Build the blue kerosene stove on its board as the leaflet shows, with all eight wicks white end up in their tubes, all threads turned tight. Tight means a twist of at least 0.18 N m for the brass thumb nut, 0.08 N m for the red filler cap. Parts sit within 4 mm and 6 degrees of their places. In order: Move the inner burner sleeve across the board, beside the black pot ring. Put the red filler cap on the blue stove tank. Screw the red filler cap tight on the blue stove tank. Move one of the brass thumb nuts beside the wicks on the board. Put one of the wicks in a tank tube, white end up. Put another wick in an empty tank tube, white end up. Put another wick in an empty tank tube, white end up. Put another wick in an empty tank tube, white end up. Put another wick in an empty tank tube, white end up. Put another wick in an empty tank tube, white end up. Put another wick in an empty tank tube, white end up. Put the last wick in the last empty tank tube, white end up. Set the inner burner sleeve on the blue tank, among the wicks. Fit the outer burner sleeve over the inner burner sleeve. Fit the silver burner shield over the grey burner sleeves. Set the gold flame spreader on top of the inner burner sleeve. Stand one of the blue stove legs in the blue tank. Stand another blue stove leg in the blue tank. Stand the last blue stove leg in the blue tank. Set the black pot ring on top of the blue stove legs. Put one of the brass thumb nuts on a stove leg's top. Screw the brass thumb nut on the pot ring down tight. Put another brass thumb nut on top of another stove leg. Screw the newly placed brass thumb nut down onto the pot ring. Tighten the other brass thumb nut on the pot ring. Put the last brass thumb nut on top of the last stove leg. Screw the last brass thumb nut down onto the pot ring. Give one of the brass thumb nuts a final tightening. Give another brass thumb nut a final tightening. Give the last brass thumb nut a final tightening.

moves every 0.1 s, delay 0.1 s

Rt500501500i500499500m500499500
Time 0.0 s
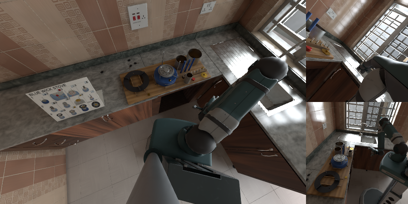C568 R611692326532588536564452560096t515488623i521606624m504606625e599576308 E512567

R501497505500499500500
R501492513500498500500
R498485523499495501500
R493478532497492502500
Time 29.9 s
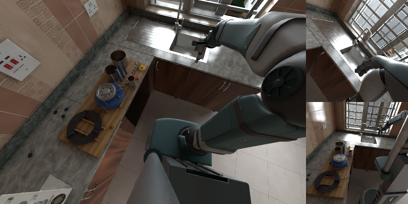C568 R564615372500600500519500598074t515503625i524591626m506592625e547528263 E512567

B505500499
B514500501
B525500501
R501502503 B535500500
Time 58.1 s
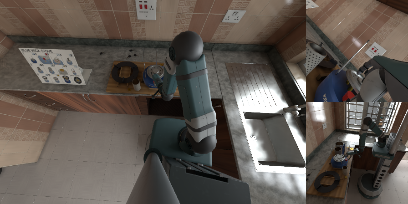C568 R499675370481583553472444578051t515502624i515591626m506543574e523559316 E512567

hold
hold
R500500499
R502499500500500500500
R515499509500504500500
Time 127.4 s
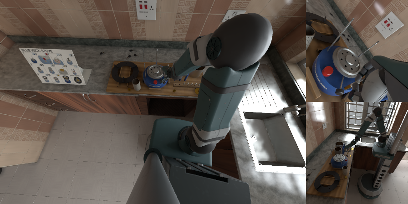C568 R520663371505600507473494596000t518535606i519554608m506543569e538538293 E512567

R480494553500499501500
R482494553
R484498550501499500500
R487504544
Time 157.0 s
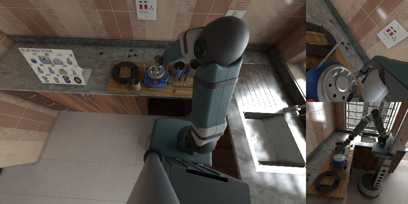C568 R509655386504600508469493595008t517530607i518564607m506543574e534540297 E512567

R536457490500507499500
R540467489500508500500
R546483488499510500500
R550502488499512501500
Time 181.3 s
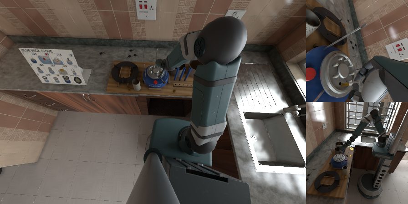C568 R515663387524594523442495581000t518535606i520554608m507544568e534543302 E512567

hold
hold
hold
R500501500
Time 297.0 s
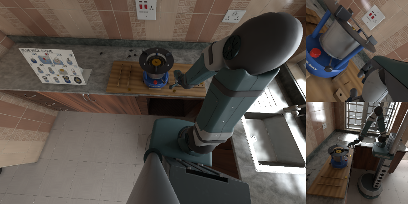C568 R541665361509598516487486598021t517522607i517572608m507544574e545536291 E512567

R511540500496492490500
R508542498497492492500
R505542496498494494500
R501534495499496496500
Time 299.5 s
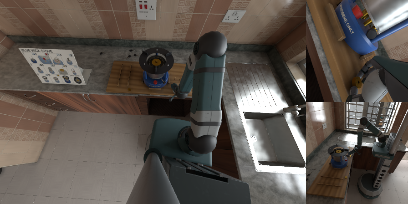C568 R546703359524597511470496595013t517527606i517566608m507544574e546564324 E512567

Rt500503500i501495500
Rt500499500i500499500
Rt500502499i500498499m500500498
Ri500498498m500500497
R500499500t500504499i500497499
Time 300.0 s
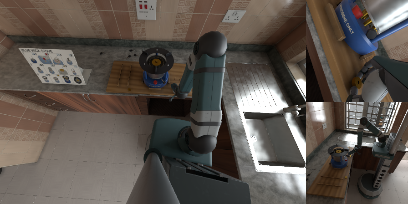C568 R546703359524597511470496595011t517527606i518563608m507544573e546564324 E512567

R500491500m500500497
R500481500m500500497
R500468500i501496498m500500497
R500458500m500500497
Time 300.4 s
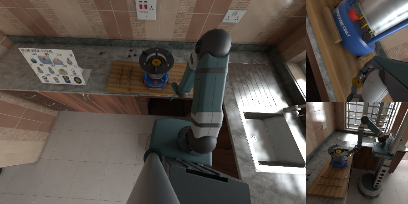C568 R546698359524597511470496595010t517529607i518564608m507544570e546561321 E512567

R500450499
R500447500
R500445500
R500445500
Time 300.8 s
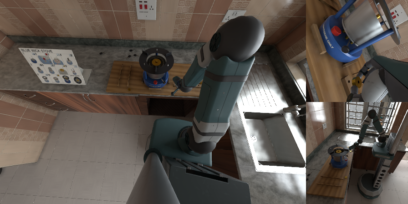C568 R546677359523597512470496595010t517529607i518563608m507544567e546544304 E512567

R500446501
R498447504500499500500
R492450513500498500500
R486456523499496500500
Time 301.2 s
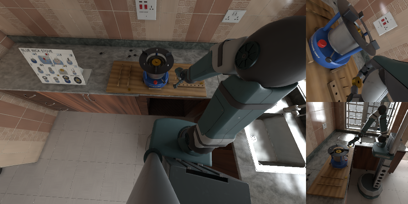C568 R545654360523596512469496595010t517529607i518563608m507544567e545532280 E512567

R479467534499495500500
R474477540500494500500
R472485540500494500500
R473491535500495500500
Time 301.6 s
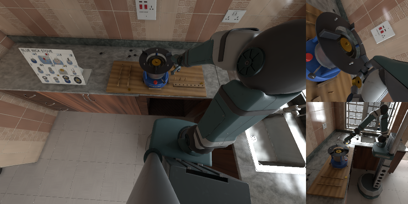C568 R536641374523596513462497592010t517529607i518563608m507544567e544530276 E512567

R477500524501496501500
R483506514501497501500
R491505505
R496501501
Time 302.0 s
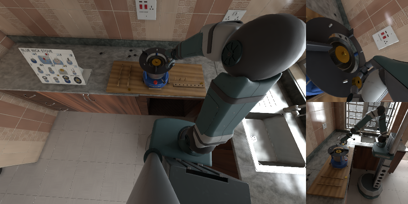C568 R528641384522597514457497590010t517529607i518563608m507544567e541534285 E512567

hold
hold
R497502497500499500500
R495503494
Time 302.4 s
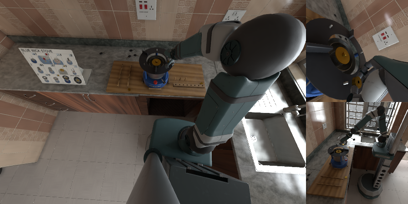C568 R528641383522597514457496590010t517529607i518563608m507544567e541534285 E512567

R495504492500498500500
R496504493
R498505496
R499505499
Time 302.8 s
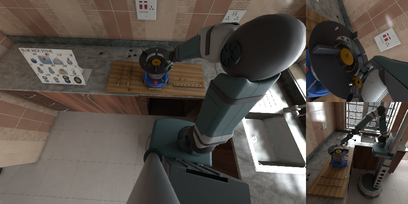C568 R526644381521597515455496589010t517529607i518563608m507544567e540533284 E512567

R500505500
R500505500
R500503500
hold
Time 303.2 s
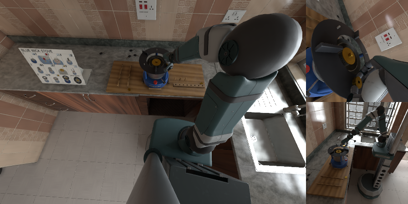C568 R526645381521597515455496589010t517529607i518563608m507544567e540534285 E512567

hold
Rt500501499i500498499
Rt501500500i500499500
Rt500498500i500502500
Rt500495501i500504500
Rt500495501i500504500
Rt500497500
Ri500502500m500500503
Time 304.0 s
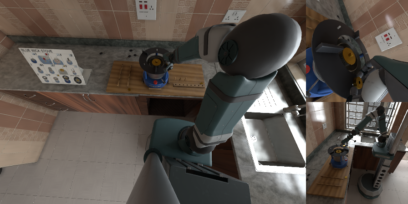C568 R525646381521597515455496589016t517525607i518567608m507544567e540534286 E512567

Rm500500505
R504500502500502501500m500500505
R511499505499506502500m500500504
R510498508499506503500
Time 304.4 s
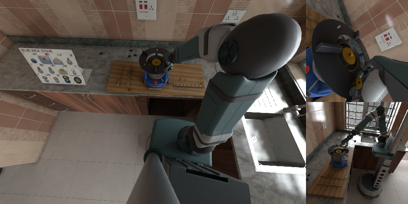C568 R526646381521597515456496590017t517524607i518569608m507544571e540534286 E512567

R503499512
R496500507m500500501
R493500497500498500500
R490499491500497500500t500501500i499500500
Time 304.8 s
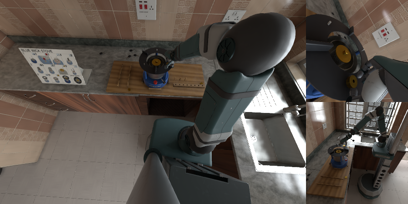C568 R527645384519597512461496592018t516524607i518569608m507544574e541535287 E512567

R487500492500497500500
R485500498500497500500t502501499
R485500504500497500500
R493500498t502502499
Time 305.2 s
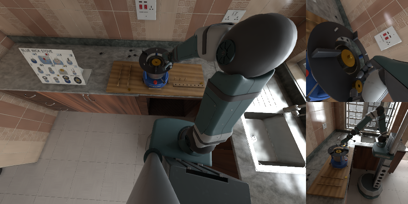C568 R523645382519597513457496590019t516523607i517569608m507544574e539534287 E512567

R506500482500501500500t500503499
R514500479500502500500t500502499
R514499493500503500500t499500500
R512500506499503500500
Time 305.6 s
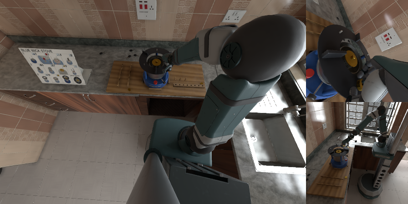C568 R524645377519597514457495590017t518525606i517570608m507544574e540533283 E512567

R514501507499503500500
R515500502500503500500i500496498
R514500496500503500500
R507500503i501495498
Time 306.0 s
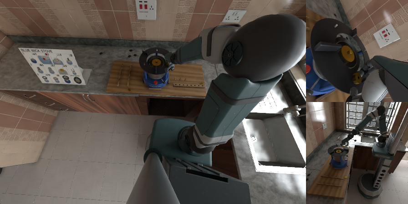C568 R528645378519597512461496592018t517524606i516572609m507544574e541533283 E512567

R496500519500499500500
R488500521500498500500i501496499
R487501507500497500500i500500501
R489500493501497500500i500502501
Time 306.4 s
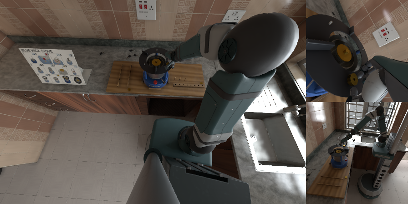C568 R528645384519597512461497592016t517524607i517567607m507544574e541535288 E512567

R487499491501497500500
R485500498500497500500t503501499
R485500505t503502499
R494500498500499500500
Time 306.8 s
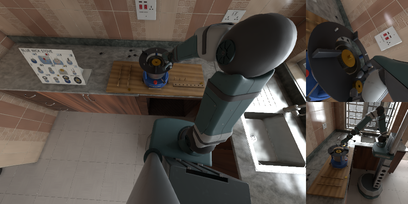C568 R522645382519597513456496590018t517523607i517569608m507544574e539535287 E512567

R507500482500501500500
R513500479500502500500t499502499
R513499493500502500500t499500500
R511500506500503500500
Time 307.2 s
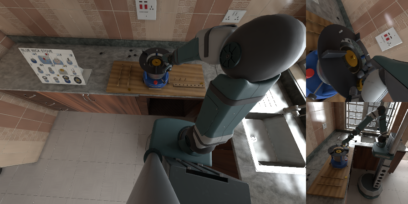C568 R524645377519597513457496590017t518525606i517570608m507544574e540533283 E512567

R514501508500503500500i499497499
R516500502500503500500t499499500i499497499
R515499496500503500500i499496499
R507500503
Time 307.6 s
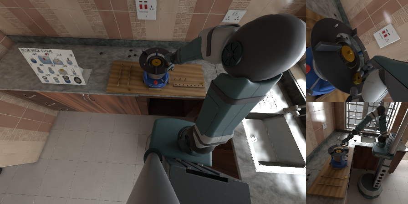C568 R528645378519597513460496592018t517525606i517572608m507544574e541533284 E512567

R495500519500500500500i500495498
R488500522500498500500i500496499
R488501507500497500500i499500500
R489500493500497500500i500501501
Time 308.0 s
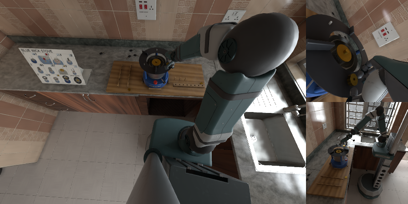C568 R528645384519597512461496592017t517524606i517568607m507544574e541535288 E512567

R487499491500497500500t502501500
R485499498500497500500i500501500
R485500504500497500500t503502499
R493500498
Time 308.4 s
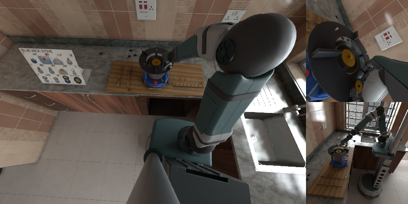C568 R523645382519597513457497590018t516523607i517569608m507544574e539534287 E512567

R506500483500501500500
R514500479500502500500
R514499492500503500500t499500500
R511500506500503500500
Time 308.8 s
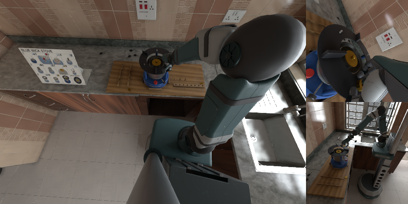C568 R524645377519597513457496590018t518525606i517572608m507544574e540533283 E512567

R514501508500503500500
R516500502500503500500
R515499497500503500500i500496499
R508500500
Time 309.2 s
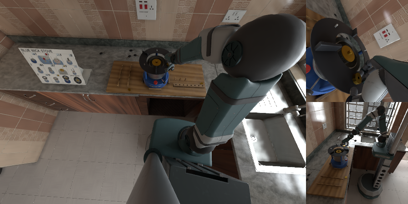C568 R528645378520597512460496592018t517525606i517572608m507544574e541533284 E512567

R499500510
R494500514i500495499
Ri500499500
Ri500501500
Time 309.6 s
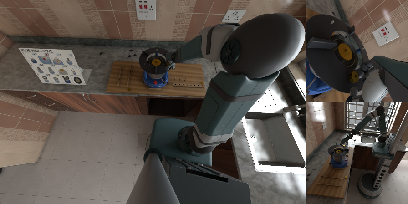C568 R529645382519597512461496592016t517525606i517568607m507544574e541534286 E512567

hold
R500500500500500500500i500502500
R498500504
R496500509500499500500
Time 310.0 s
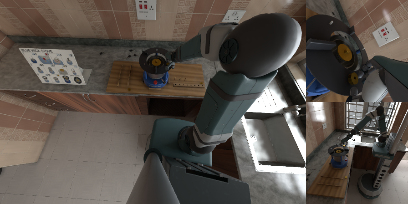C568 R529645382519597512461496592016t517525606i517569607m507544574e541534287 E512567

R495500506
R494500497500498500500
R490499491501498500500
R487500492500497500500
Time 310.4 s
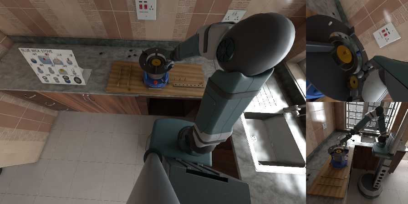C568 R527645383519597512460497592017t516524606i517570607m507544574e540535288 E512567

R486500498500497500500
R486500505500497500500t502501499
R493500499
R506500483500501500500
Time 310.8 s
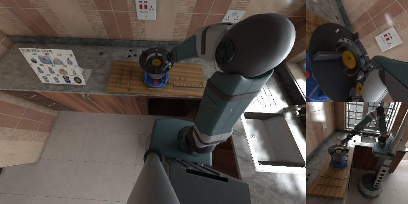C568 R522645382519597513456496590018t518523607i517570607m507544574e539534287 E512567

R513500479500502500500
R513499492500503500500
R512500506500503500500
R515501508499503500500i499496499
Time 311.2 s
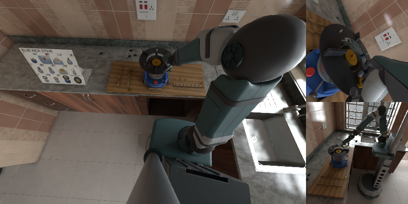C568 R526645377519597513458496591019t518524606i517573608m507544574e541533284 E512567

R516500502500503500500
R514499496500503500500i499496500
R506500503i500495499
R495500519500500500500t499500501i500494499
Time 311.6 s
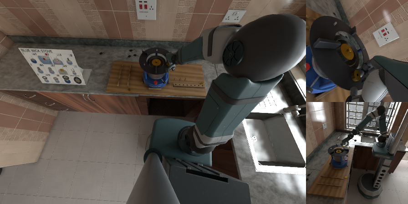C568 R530645378520597512461496592019t518525606i516573608m507544574e542533283 E512567

R488500521500498500500
R488500506500498500500i500501500
R489499493501497500500
R488499492501497500500
